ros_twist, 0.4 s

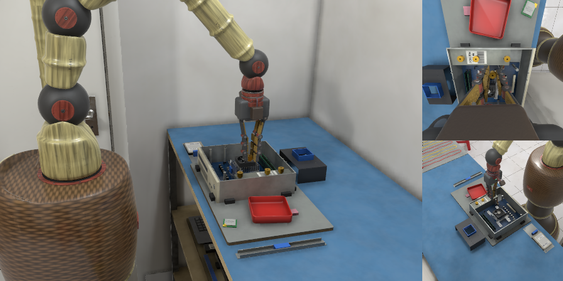R 551 26 131, 1 1 -100, -100 -9 -1, 16. Camera 184 -1145 686, 19 90 -39, 98 -20 1

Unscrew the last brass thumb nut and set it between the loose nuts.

twist: {linear: {x: 0.008, y: -0.066, z: -0.081}, angular: {x: 0.00, y: 0.00, z: -0.09}}
gripper: {position: 0.009}
